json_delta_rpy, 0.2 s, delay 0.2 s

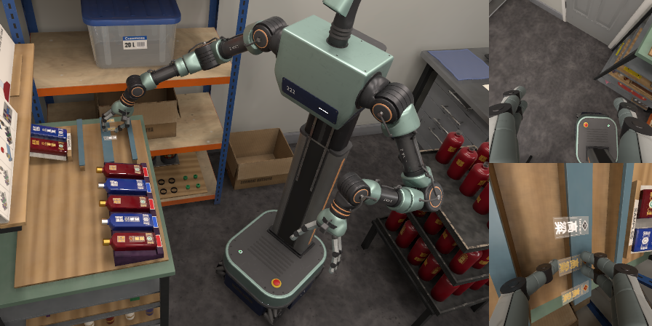R 435 -699 51, 41 -24 -88, 76 -45 47, 29, tips 0 -24 145, 12 23 146, -12 23 146. L 422 309 252, 43 0 -90, 0 -100 0, 126, tips 0 75 145, 12 -74 147, -12 -74 147. Base. Camera 1190 547 1331, -58 -41 -71, -67 73 13

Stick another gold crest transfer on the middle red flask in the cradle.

{"right": {"position": {"x": -0.7, "y": 0.2, "z": 1.0}, "grip": 0.15}}
